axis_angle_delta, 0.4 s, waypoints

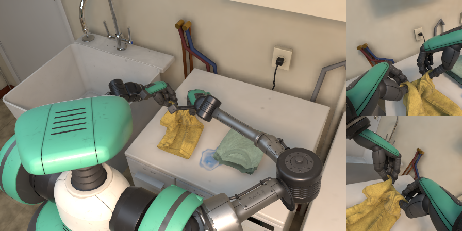R 538 21 970, 14 26 -96, 80 54 26, 0, tips 18 45 121, 21 61 125, 3 59 125, -12 54 122, -27 56 110. L 538 101 972, 20 -42 -88, -96 10 -27, 0, tips 17 -44 123, 21 -58 126, 4 -55 126, -13 -50 122, -27 -51 110. Base. Camera -197 -417 1831, 57 40 -71, 50 -86 -9

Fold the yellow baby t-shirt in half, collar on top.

right position: -0.1 -1.3 -0.2; rotation: -0.26 -0.89 0.38 2.1; gripper: 0.0; thumb: 0.2 2.3 -1.2; index: -0.1 -1.8 -0.7; middle: 0.1 -0.9 -0.4; ring: 0.0 0.1 0.1; little: 0.0 0.1 0.0
left position: 0.0 -1.6 -0.1; rotation: 0.49 -0.73 -0.49 2.7; thumb: 0.0 -1.0 -0.4; index: 0.0 1.1 -0.4; middle: 0.0 0.5 -0.2; ring: 0.0 0.0 0.0; little: 0.0 0.0 0.0
base: 0.0 0.0 0.0
